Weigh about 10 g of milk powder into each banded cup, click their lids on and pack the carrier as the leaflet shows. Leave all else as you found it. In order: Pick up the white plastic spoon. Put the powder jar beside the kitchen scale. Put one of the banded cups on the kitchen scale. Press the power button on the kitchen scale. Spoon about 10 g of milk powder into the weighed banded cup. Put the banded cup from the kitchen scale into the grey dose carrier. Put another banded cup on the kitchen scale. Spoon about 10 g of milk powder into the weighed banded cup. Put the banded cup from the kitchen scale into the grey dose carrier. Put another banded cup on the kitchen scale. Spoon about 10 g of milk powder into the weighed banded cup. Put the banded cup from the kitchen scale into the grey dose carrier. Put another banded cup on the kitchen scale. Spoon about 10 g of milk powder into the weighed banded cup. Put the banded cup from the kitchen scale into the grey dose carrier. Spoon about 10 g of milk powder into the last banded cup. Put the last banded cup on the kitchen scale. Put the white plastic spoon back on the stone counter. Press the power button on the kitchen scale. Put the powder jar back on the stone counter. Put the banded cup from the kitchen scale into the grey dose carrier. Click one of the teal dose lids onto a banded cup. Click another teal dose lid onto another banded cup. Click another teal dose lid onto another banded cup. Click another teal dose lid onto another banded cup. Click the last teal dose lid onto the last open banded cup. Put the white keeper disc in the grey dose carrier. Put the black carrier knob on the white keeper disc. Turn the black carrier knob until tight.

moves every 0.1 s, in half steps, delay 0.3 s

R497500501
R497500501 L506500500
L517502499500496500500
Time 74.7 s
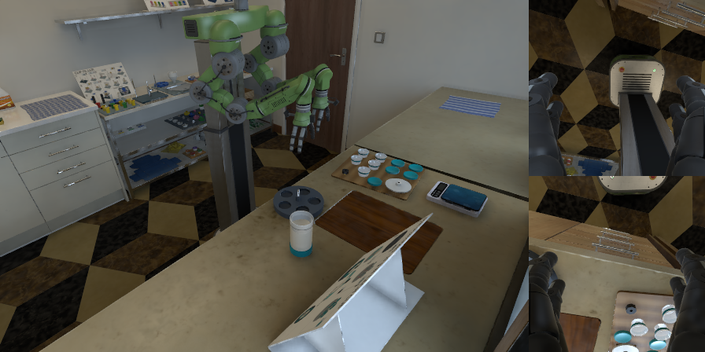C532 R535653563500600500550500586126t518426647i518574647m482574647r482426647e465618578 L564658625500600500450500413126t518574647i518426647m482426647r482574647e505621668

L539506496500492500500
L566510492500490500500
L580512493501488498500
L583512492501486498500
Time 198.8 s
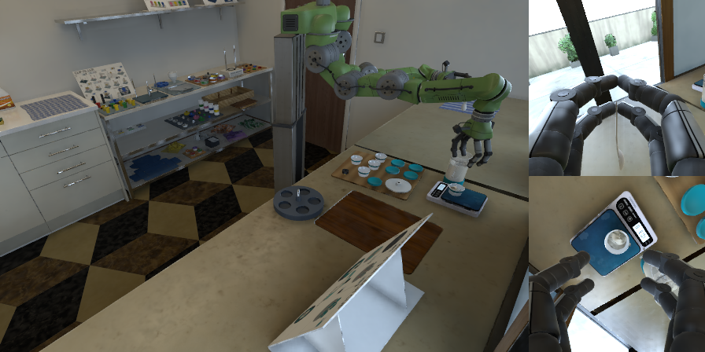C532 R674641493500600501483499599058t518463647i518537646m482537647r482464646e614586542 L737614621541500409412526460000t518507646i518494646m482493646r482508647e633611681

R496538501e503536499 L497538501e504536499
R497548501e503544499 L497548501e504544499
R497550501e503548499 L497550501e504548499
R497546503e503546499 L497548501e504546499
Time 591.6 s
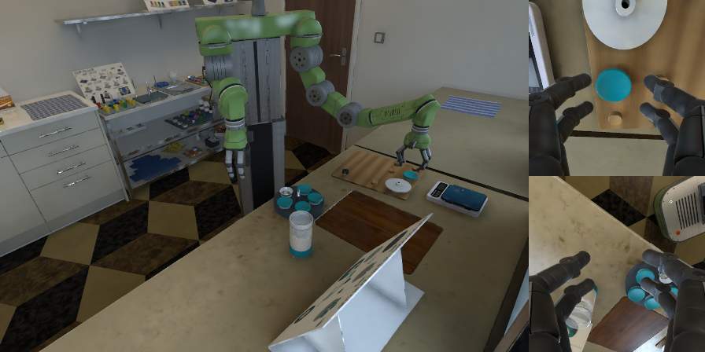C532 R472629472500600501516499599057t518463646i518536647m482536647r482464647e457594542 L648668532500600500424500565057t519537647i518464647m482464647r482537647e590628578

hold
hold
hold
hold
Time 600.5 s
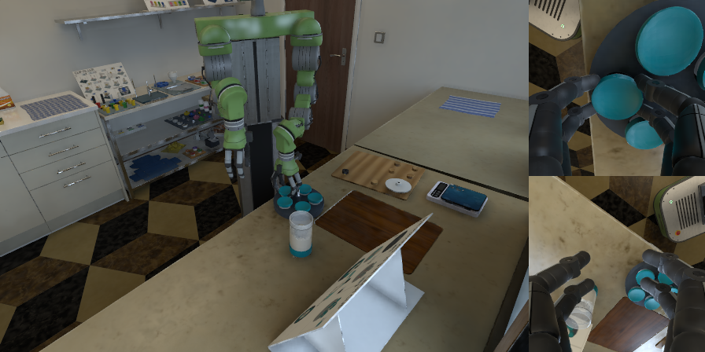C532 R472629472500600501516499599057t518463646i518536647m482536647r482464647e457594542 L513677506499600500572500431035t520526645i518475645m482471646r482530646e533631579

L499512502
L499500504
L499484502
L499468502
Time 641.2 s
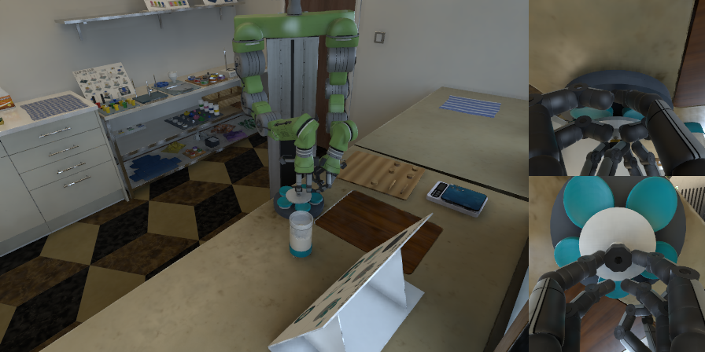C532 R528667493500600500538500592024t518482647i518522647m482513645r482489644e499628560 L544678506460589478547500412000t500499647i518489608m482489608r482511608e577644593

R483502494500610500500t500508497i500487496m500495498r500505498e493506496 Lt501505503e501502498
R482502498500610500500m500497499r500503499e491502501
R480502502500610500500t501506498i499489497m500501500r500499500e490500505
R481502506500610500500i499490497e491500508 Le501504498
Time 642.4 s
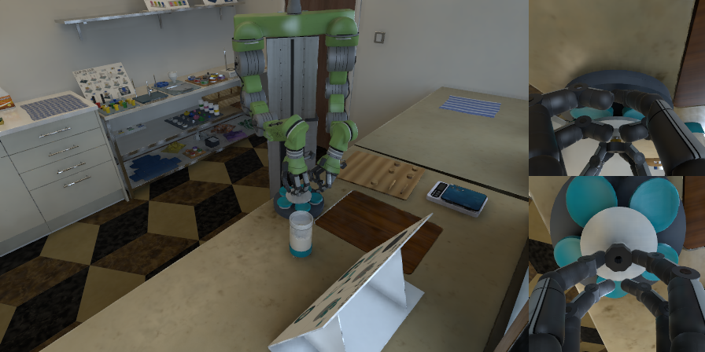C532 R519668494500600500537500407023t518483647i518522647m482512644r482490644e494628564 L544678506460589478547500412000t500500647i518489608m482489608r482511608e577644593

R500502506502532501500i499492498r500499500e501504503
R499502502t500508497i499488496m500497499r500503499
Rt500510497i499484495m500493498r500507498
R499502502500500500500
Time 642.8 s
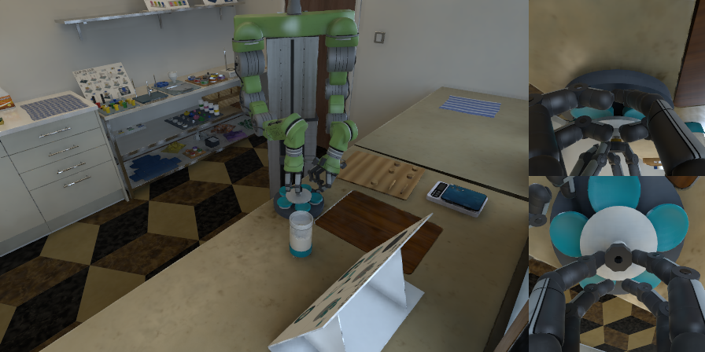C532 R520668497501600500473500404024t518482647i518522647m482513644r482488644e494630565 L544678506460589478547500412000t500500647i518489608m482489608r482511608e577645592

Rt500504499i500493499m500499500r500501500
Rt500499500i500501500m500505501r500495501
Ri500501500m500506501r500494501
Rt500498500i500502500m500506501r500494501
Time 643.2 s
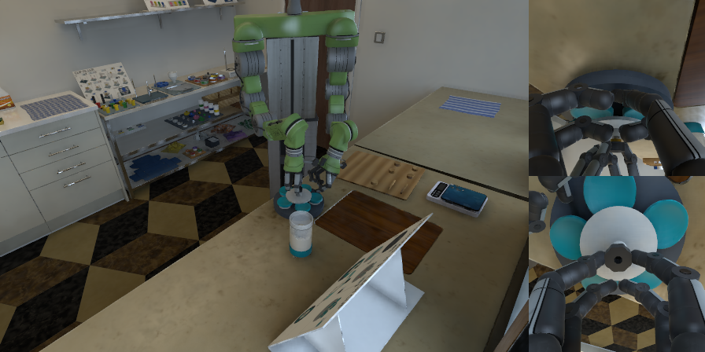C532 R520668497501600500472500404023t518482647i518521647m482508643r482494643e494630565 L544678506460589478547500412000t500500647i518489608m482489608r482511608e577645592

Rt500498500i500502500m500505501r500495501
Rt500496500i500504500m500505501r500495501
Rt500492500i500507500m500510502r500488502
Ri500505500m500510502r500488502
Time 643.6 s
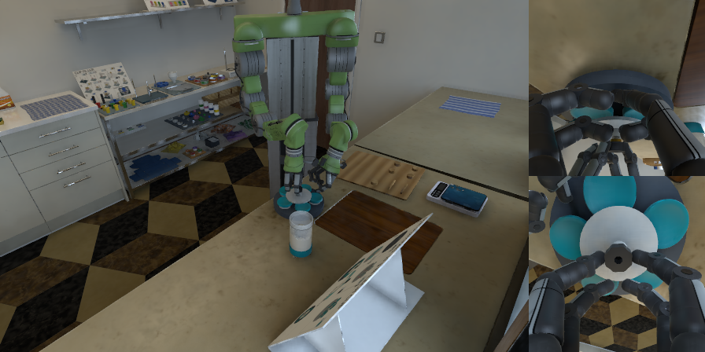C532 R520668497501600500472500404027t518480647i518524647m482514644r482488644e494630565 L544678506460589478547500412000t500500647i518489608m482489608r482511608e577645592

Ri500501500m500509501r500490501
hold
Rm500503500r500497500 Lt501506502
R499500502500498500500
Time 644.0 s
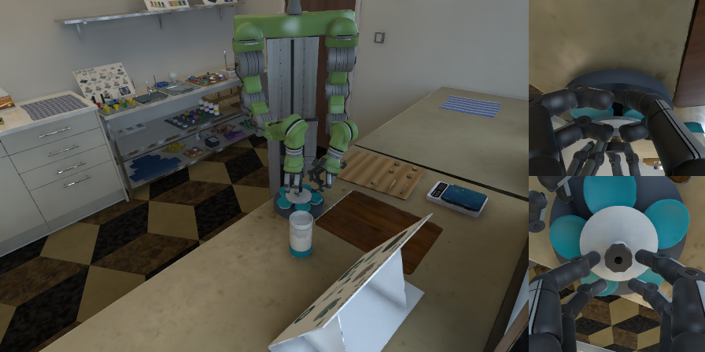C532 R520668497500600500472500404041t518473647i518529647m482524646r482476646e494630565 L544678506460589478547500412000t500500647i518489608m482489608r482511608e577645593

R497498495500466500500
R497496484500420500500
R500494481500394500500
R503496484498390499500 Lt501505503
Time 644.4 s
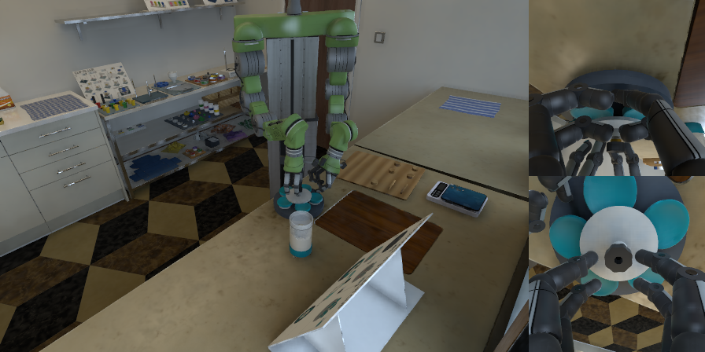C532 R520668497500600500476500403040t518472647i518528647m482528646r482473646e494629565 L544678506460589478547500412000t500500646i518489608m482489608r482511608e577645593

R507498485498388499500
R511500487500386500500
R514498490500386500500
R515498494498388499500
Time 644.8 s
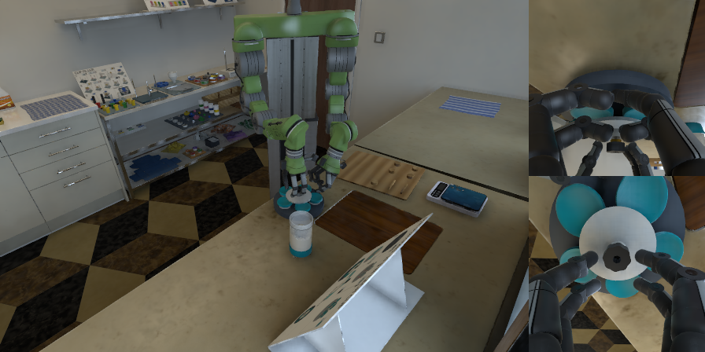C532 R520667493500600500550500414040t518472647i518528647m482528646r482472646e495625562 L544678506460589478547500412000t500500646i518489608m482489608r482511608e577645593

R516498497498388499500e506474500 Le500502500
R516500501500388500500
R517498506500388500500
R516500509500388500500
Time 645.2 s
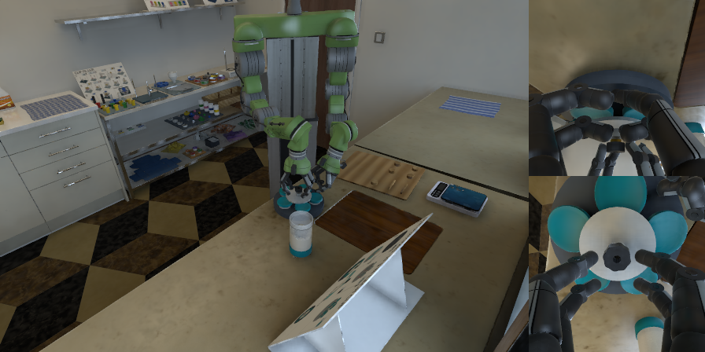C532 R523667490500600500598500481040t518472647i518528647m482528646r482472646e496620561 L544678506460589478547500412000t500500647i518489608m482489608r482511608e577645593

R513498511498386499500
R510498514498388499500
R508500515500388500500
R505500516500388500500
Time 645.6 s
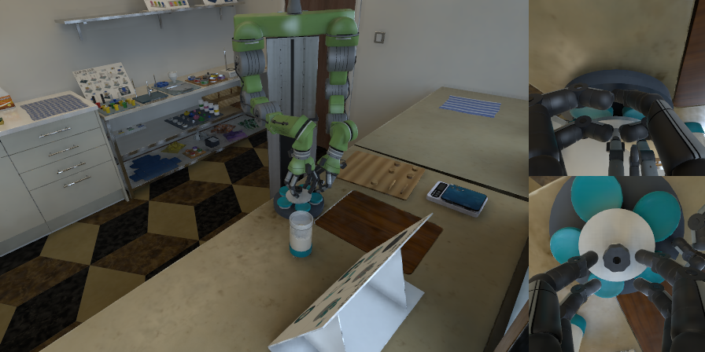C532 R527667492500600500579500562040t518472647i518528647m482528646r482472646e497616562 L544678506460589478547500412000t500500647i518489608m482489608r482511608e577645592

R502500520500388500500
R498500518500388500500
R494498519500386500500e494498513
R491498516500388500500e494508513
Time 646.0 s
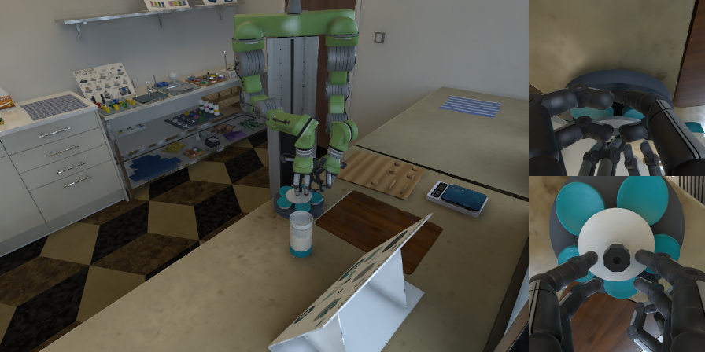C532 R528667495500600500506500600040t518472647i518528647m482528646r482472646e497613565 L544678506460589478547500412000t500500647i518489608m482489608r482511608e577645592

R487500513500388500500e492514510 Le499498502
R486500510500388500500e493512508
R484500509500386500500e493508508 Lt501505502
R481500506500386500500e492504506
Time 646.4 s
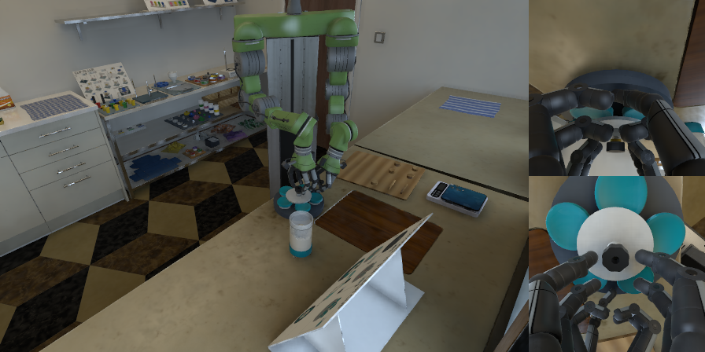C532 R527667498500600500429500570040t518472647i518528647m482528646r482472646e495614569 L544678506460589478547500412000t500500647i518489608m482489608r482511608e577645592

R481498500500388500500e493502502
R482498496500388500500t500502500i500498500m500499501e494500498 Lt501504503
R489500496500420500500t500507500i500493500m500494501r500506501e497500497
R496500499500466500500t500506499i500492499m500492500r500508500
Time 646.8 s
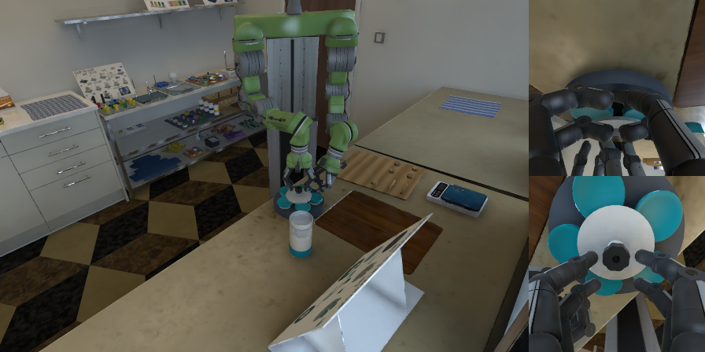C532 R523667500500600500400500492040t518472647i518528647m482528646r482472646e494615570 L544678506460589478547500412000t500500647i518489608m482489608r482511608e577645592

Rt500510497i500485495m500485495r500515496
Rt500503500i500497500m500497500r500502500
Rt500500501m500499500r500501500
Rt500512496i500482494m500485495r500514495
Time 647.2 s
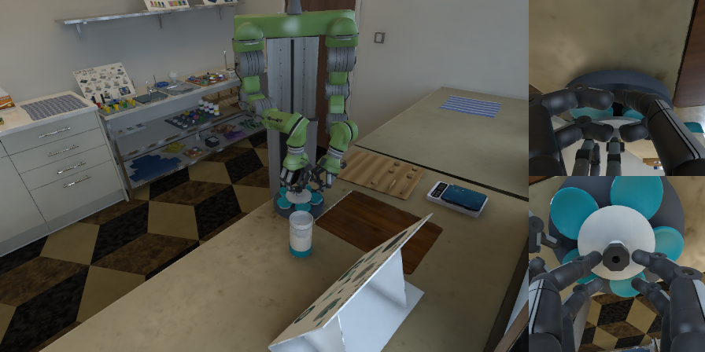C532 R521667499500600500414500448028t518478646i518522646m482522647r482478647e493615570 L544678506460589478547500412000t500500647i518489608m482489608r482511608e577645592

Rt500524489i500465482m500468483r500532483
R499500502500502500500t500529485i500460476m500464478r500536478
R503498503500534500500t500525487i500464479m500479487r500522487 Lt502505502
R511498506500578500500t500524489i500466482m500481490r500519490
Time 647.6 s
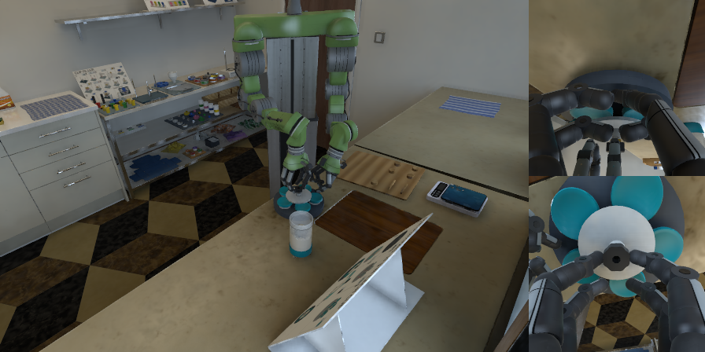C532 R521667499500600500414500449023t518480646i518519646m482510643r482489643e493615570 L544678506460589478547500412000t500500647i518489608m482489608r482511608e577645592

R515498505500604500500t500523490i500468485m500483492r500517492
R516498501499610502500t501521491i500469486m500484492r500516493
R515498499500610500500t501520492i500471487m500485493r500515493
R515498494500610500500t501519493i500473488m500487494r500513494
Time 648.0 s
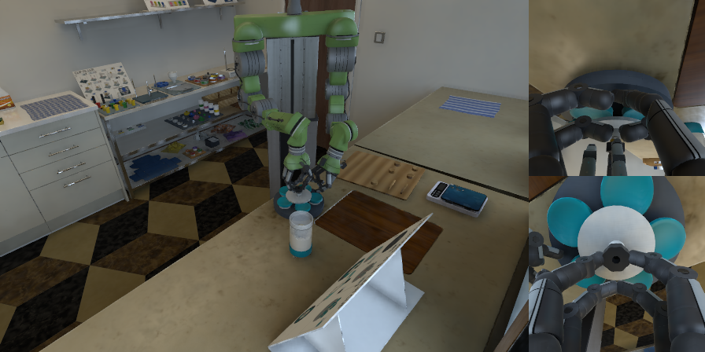C532 R523668499500600500401500484021t518481646i518518646m482505641r482495641e494618569 L544678506460589478547500412000t500500647i518489608m482489608r482511608e577645592

R511500491500610500500t500517493i500475489m500489495r500511495
R510500489500612500500t500516494i500477491m500491496r500509496 Lt501504502
R507500485500612500500t500514495i500480492m500493497r500507497
R503500484500610500500t500513496i500482493m500495498r500505498
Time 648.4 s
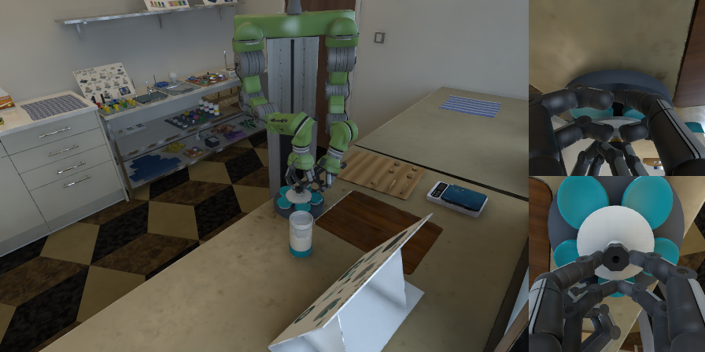C532 R527667499500600500422500562022t519481646i518518646m482505642r482494642e496622567 L544678506460589478547500412000t500500647i518489608m482489608r482511608e577645592

R501500485499610502500t500512496i500483493m500496498r500504498
R497500484499612502500t500511496i500484494m500497498r500503498
R492500485500612500500t500510496i500486495m500498499r500501499
R490500486500610500500t500510497m500499500r500501500
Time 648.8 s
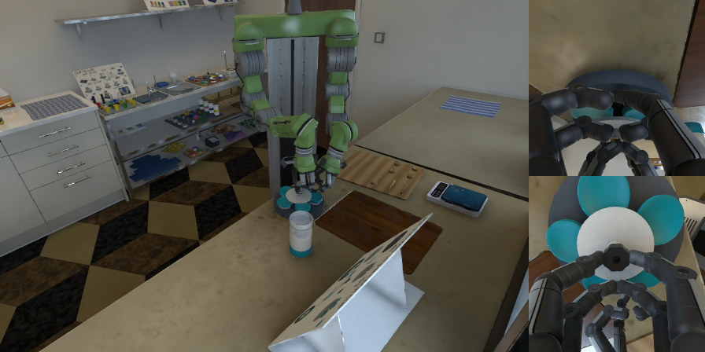C532 R528667495500600500494500600022t518481646i518519646m482506643r482494642e498625563 L544678506460589478547500412000t500500647i518489608m482489608r482511608e577645592

R487500489500610500500
R484500491498610499500i500485495m500498499r500502499e496506492
R483500494500610500500i500486495r500502499e493500496
R482500498500610500500t501508497i500487495m500499499r500501499e492500497
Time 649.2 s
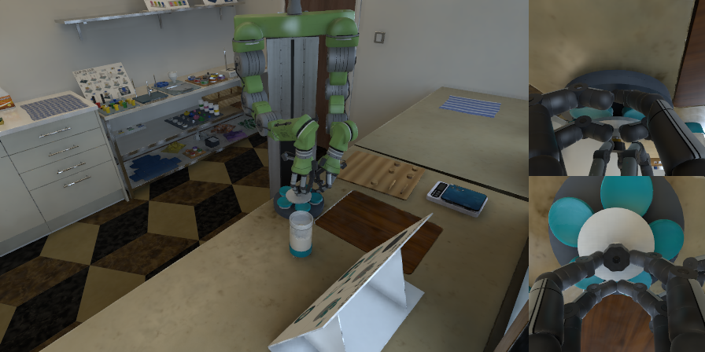C532 R527667492500600500570500571023t518481646i518519646m482507643r482493643e498628559 L544678506460589478547500412000t500500646i518489608m482489608r482511608e577645593

R480500502500612500500i500488496m500501500r500499500e491500501
R482500504500610500500t501507497e491498508 Le500500500
R482500509500610500500t500508497i500487496m500499500r500501500e491500509 Lt502504503e500504500
R485500512500610500500t500509497i500484495m500497499r500503499e492500512 Le501506498
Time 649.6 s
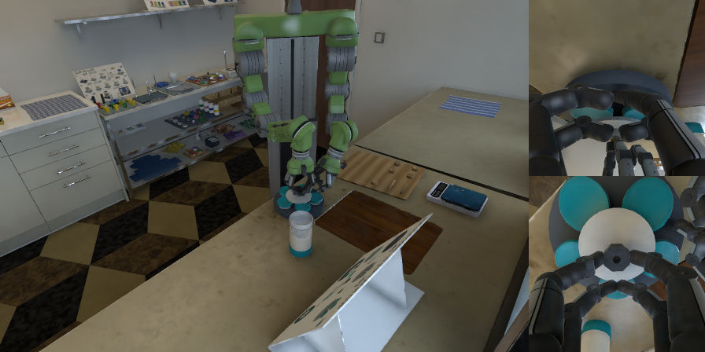C532 R524668490500600500600500496023t518481646i518520646m482507643r482493643e497628559 L544678506460589478547500412000t500500647i518489608m482489608r482511608e577645593

R487500515500610500500t500511496i500481493m500494498r500506498e493498515 Le501506498
R491500516500612500500r500505498e493498515 Le501506498
R494500517500612500500t500510496i500483494m500496498r500504498
R496500518500610500500t500510497i500484495m500498499r500502499
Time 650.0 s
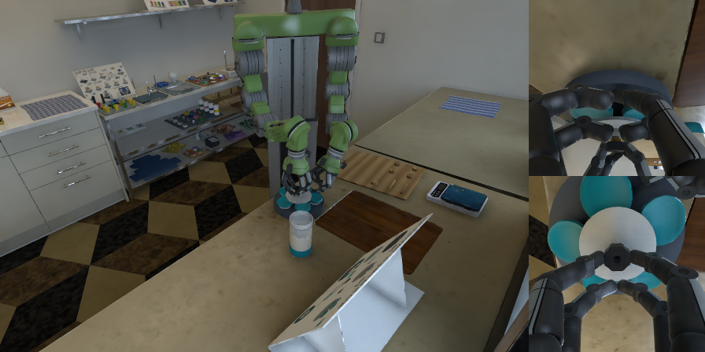C532 R520668492500600500564500424023t518481646i518520646m482507643r482493643e495628562 L544678506460589478547500412000t500500647i518489608m482489608r482511608e577645592

R500500519500610500500t500509497i500485495 Lt501504502
R504500518502610501500m500499499
R504500512502576501500t500509497i500486495r500501500
R503500505500532500500t500508497m500499500
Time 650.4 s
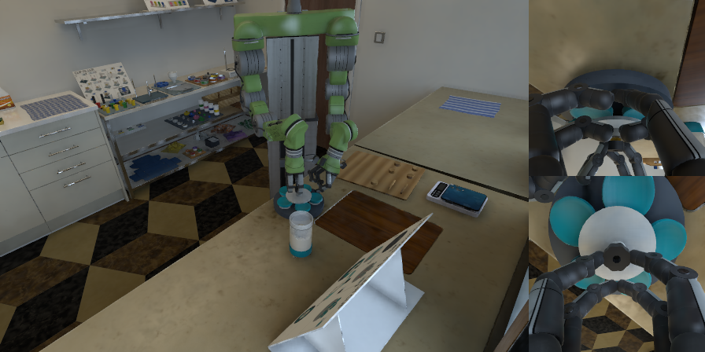C532 R519668496500600499476500403023t518481646i518519646m482506643r482493643e494631564 L544678506460589478547500412000t500500647i518489608m482489608r482511608e577646592

R499500502t500509497
hold
hold
Lt501504502
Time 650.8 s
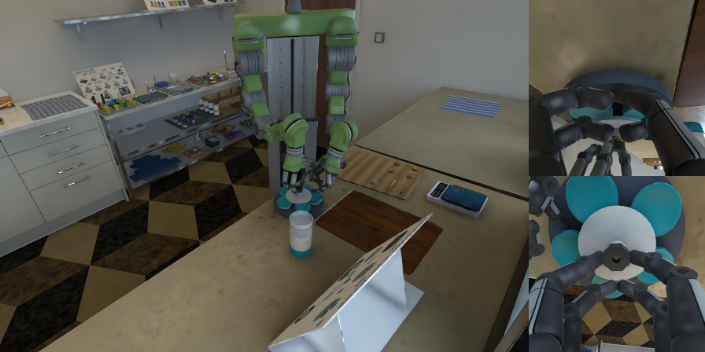C532 R520668498500600500444500417023t518481646i518519646m482507643r482493643e494633565 L544678506460589478547500412000t500500647i518489608m482489608r482511608e577646592

Rt500506498i500491497m500499499
Rt500501500i500498500m500499500r500501500
Rt500499500i500501500m500501500r500499500
Rt500499500i500501500m500502500r500498500
Rt500498500i500502500m500503500r500497500
Rt500498500i500503500m500503500r500497500
Rt500493500i500507500m500511502r500489502
Rm500516503r500485503
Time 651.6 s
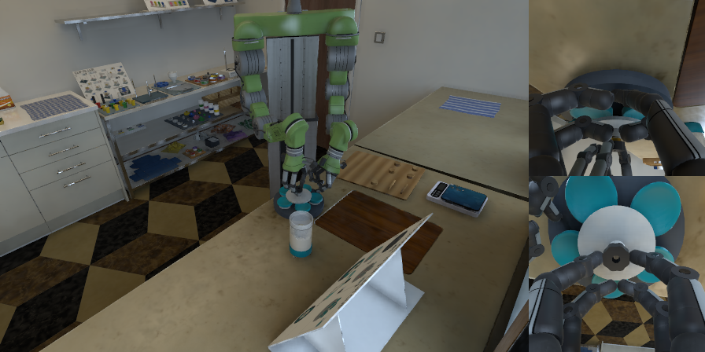C532 R520668498500600500444500417027t518478647i518521647m482508643r482491643e494633565 L544678506460589478547500412000t500500647i518489608m482489608r482511608e577646592

Rt500496500m500515503r500486503
Rr500490502
Rm500505501
Rm500503500r500497500
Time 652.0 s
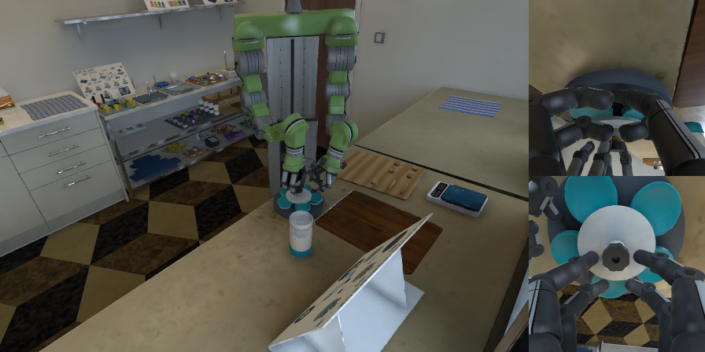C532 R520668497500600500444500417040t518472647i518527647m482522646r482478646e494633565 L544678506460589478547500412000t500500647i518489608m482489608r482511608e577646592

R498498499500486500500
R496498494500444500500
R496500488500406500500
R497500484500390500500 Lt500505502
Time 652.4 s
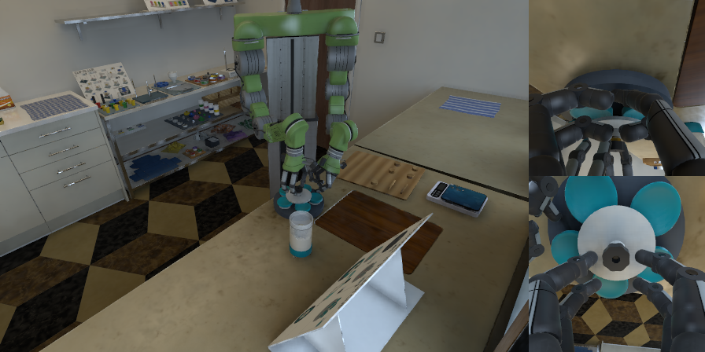C532 R520668497500600500448500415040t518472647i518528647m482527647r482473646e494633565 L544678506460589478547500412000t500500647i518489608m482489608r482511608e577646592

R501498484500388500500
R503498484500388500500
R506500487500388500500
R510498489498388499500
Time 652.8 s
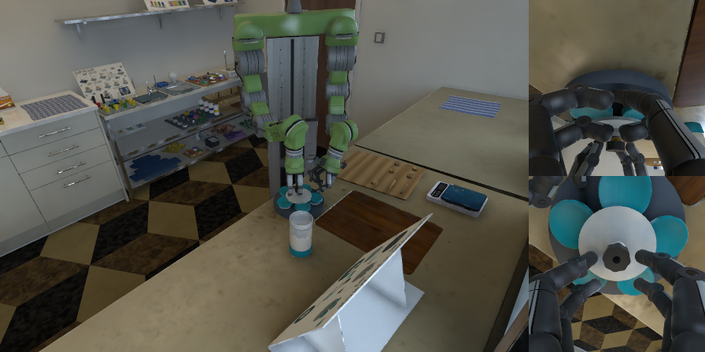C532 R519668494500600500522500402040t518472647i518528647m482528646r482472646e495629563 L544678506460589478547500412000t500500647i518489608m482489608r482511608e577646592

R514498490498388499500 Lt501504502
R515498494500388500500
R516498497500388500500
R516500501500388500500
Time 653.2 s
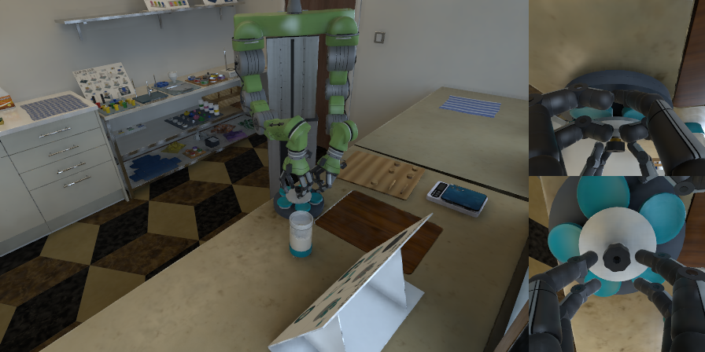C532 R522668491500600500588500452040t518472647i518528647m482528646r482472646e496625561 L544678506460589478547500412000t500500647i518489608m482489608r482511608e577646592

R515500505500388500500
R514498509501388498500
R513498511501388498500 Lt502504503
R512500515498388499500
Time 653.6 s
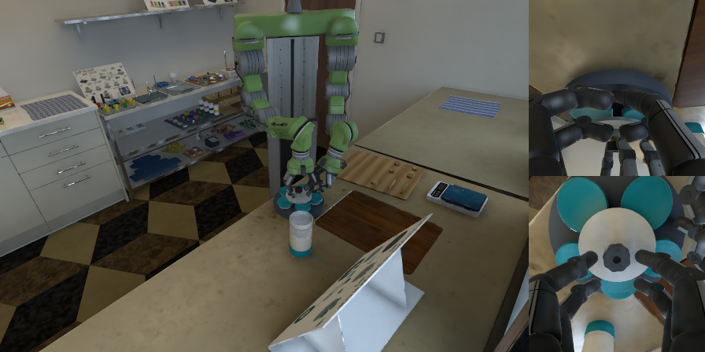C532 R525668491500600500594500534040t518472647i518528647m482528646r482472646e497621561 L544678506460589478547500412000t500500646i518489608m482489608r482511608e577646592

R509500518498388499500
R504498518500388500500
R501498517500388500500 Lt501505502
R498500518500386500500
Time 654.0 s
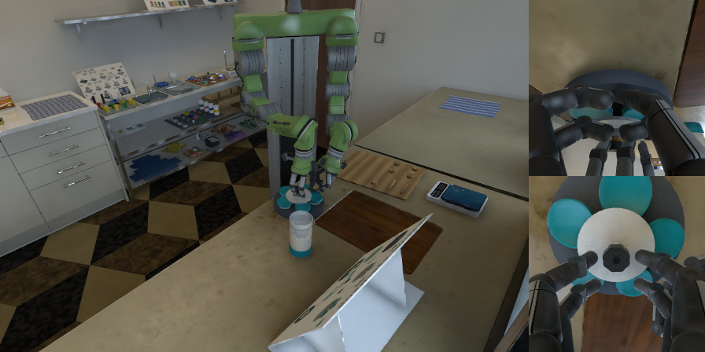C532 R528668493500600500537500593040t518472647i518528647m482528646r482472646e497618563 L544678506460589478547500412000t500500647i518489608m482489608r482511608e577646592

R494500517500388500500
R491500516500388500500
R487500515500388500500
R485498512500388500500e492500512
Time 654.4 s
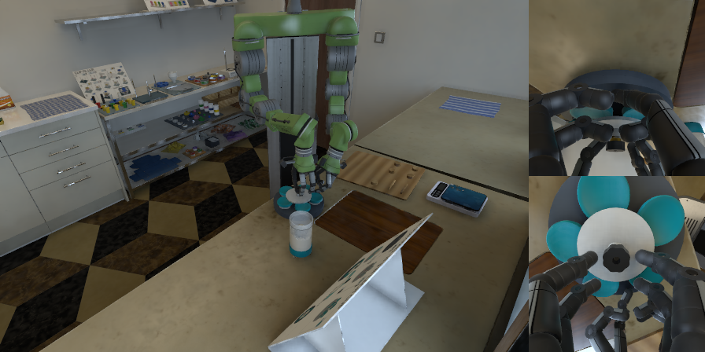C532 R528668497500600500455500589040t518472647i518528647m482528646r482472646e496615567 L544678506460589478547500412000t500500647i518489608m482489608r482511608e577646592

R485498508500388500500e493510508
R482500504500388500500e492510504
R483498501500402500500t500505500i500496500m500496500r500503500e493504502
R491500501500444500500t500510500i500490500m500491500r500509500 Lt501504502
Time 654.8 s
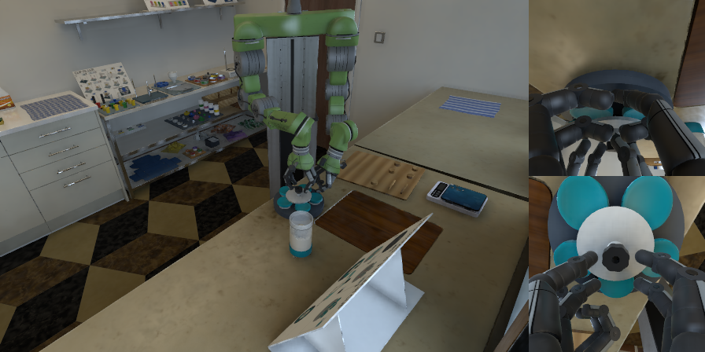C532 R525668499500600500403500525040t518472647i518528647m482528646r482472646e494615570 L544678506460589478547500412000t500500647i518489608m482489608r482511608e577647592

R497500501500482500500t500505499i500493499m500493499r500507499
Rt500501500i500499500m500499500r500500501
Rt500501500i500497500m500497500r500502500
Rt501500500i500496500m500496500r500504500
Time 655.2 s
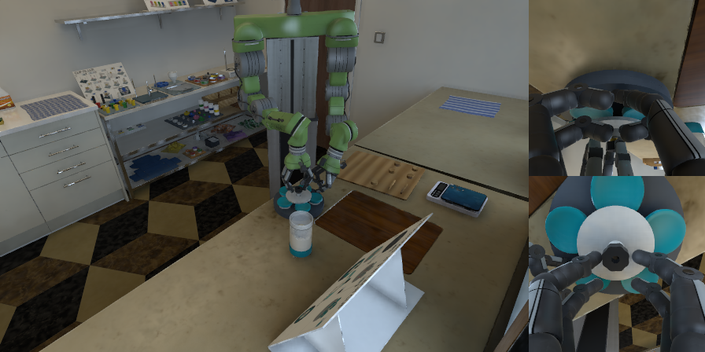C532 R523668499500600500402500479027t518479647i518521647m482522646r482478646e494615570 L544678506460589478547500412000t500500647i518489608m482489608r482511608e577647592

Rm500496500r500505500
Rt500509497i500489496m500491497r500510496 Lt502504502
Rt500521492i500473488m500476489r500525489
Rt500530485i500461476m500464478r500536478
R502498501500512500500t500528486i500463478m500473484r500527484 Lt501503502
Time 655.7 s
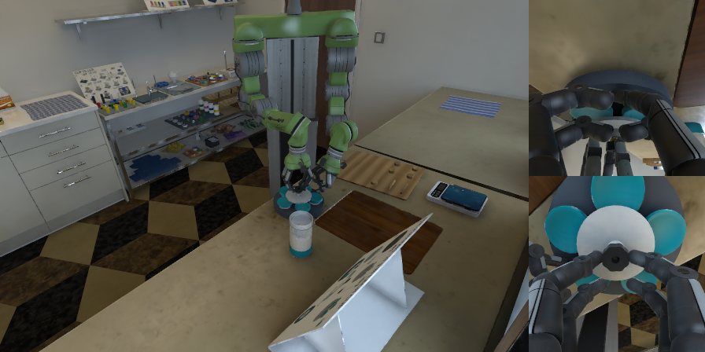C532 R523668499500600500402500479026t519478647i518520647m482518646r482482646e494615570 L544678506460589478547500412000t500500647i518489608m482489608r482511608e577647592

R508498503500552500500t500526488i500465481m500480489r500519489
R515496501499590502500t500523490i500468484m500484492r500516492
R516498497500606500500t500522491i500470486m500486493r500514493
R515498494498608499500t500520492i500472487m500487494r500513494
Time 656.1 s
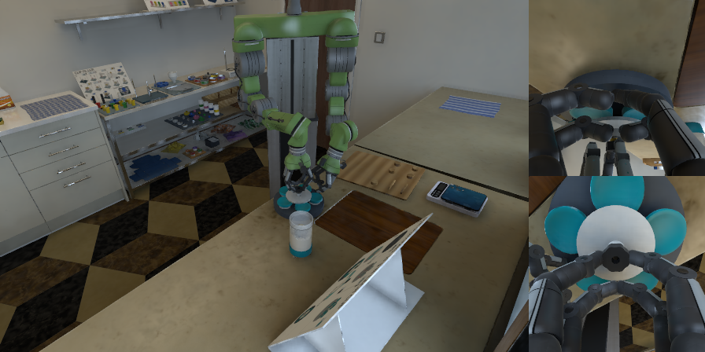C532 R523668500500600500401500488021t519481646i518518646m482505640r482495640e494616570 L544678506460589478547500412000t500500646i518489608m482489608r482511608e577647592

R513498492500606500500t500519493i500473488m500489495r500511495
R510498489500606500500t500518493i500475489m500490495r500510495
R506498487500608500500t500517494i500476490m500491496r500508496
R504498487499608502500t500515494i500478491m500493497r500507497
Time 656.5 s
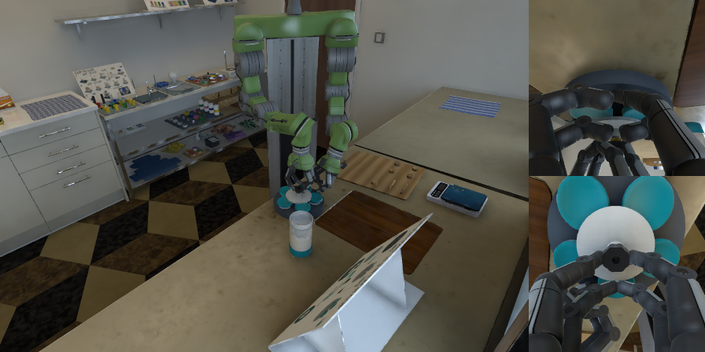C532 R527668499500600500421500561022t519481646i518518646m482506641r482495641e496620567 L544678506460589478547500412000t500500647i518489608m482489608r482511608e577647592

R501498484499608502500t500514495i500480492m500495498r500505498
R497498484500606500500i500481493m500496499r500504499 Lt502503502
R494498485498606499500t500512496i500482494m500497499r500503499
R492500487500606500500t500511496i500483494m500498499r500502499
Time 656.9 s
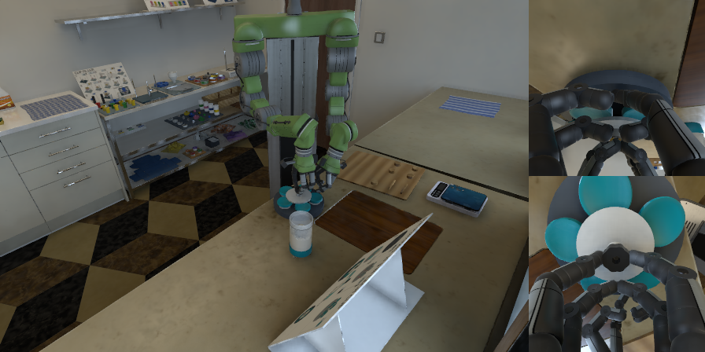C532 R528668496500600500490500599022t518481646i518519646m482506642r482494642e498623563 L544678506460589478547500412000t500500646i518489608m482489608r482511608e577647592

R487500487500606500500t500510497i499485495m500499500r500501500
R486498491500606500500t500509497i499486495m500501500r500499500
R483498494500608500500i499487495
R482500496500608500500t501508498i499488496m500502501r500498501e495506496
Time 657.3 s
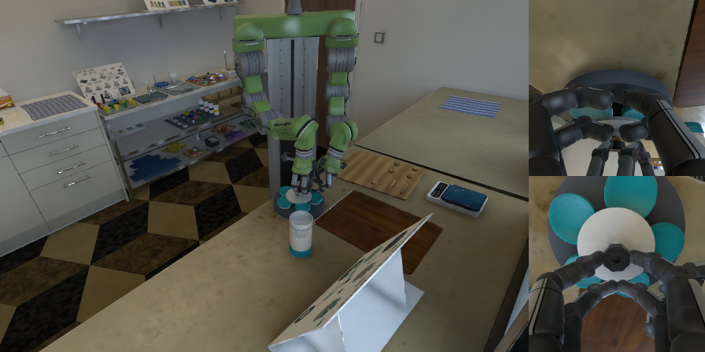C532 R527668492500600500565500576023t518481647i518519647m482507642r482494642e498627560 L544678505460589478547500412000t500500647i518489608m482489608r482511608e577647592

R483500501500606500500t501507498i499488496e493496502
R482500504500606500500t500508497i499487495m500501500e492498504
R483500507500606500500t500507497i499488496m500501500r500499500e492502506 Lt501503502
R484500509500608500500t500506498i499489497m500502501r500498501
